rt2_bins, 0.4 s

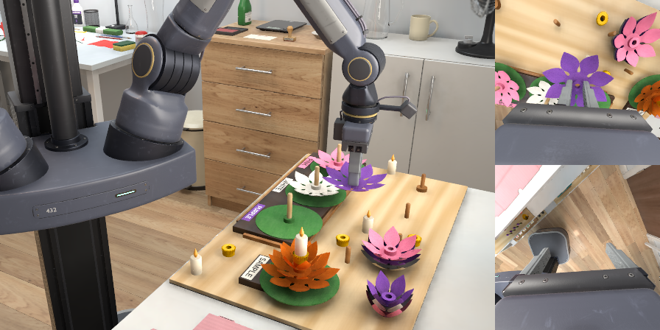R 395 -392 283, 0 0 -100, 0 -100 0, 110. L 362 466 114, 1 0 -100, 69 -72 0, 20. Base. Camera 1106 -193 585, -79 44 -42, 49 87 0

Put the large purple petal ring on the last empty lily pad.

0 128 128 128 128 128 128 0 103 58 133 128 128 99 218 128 128 128
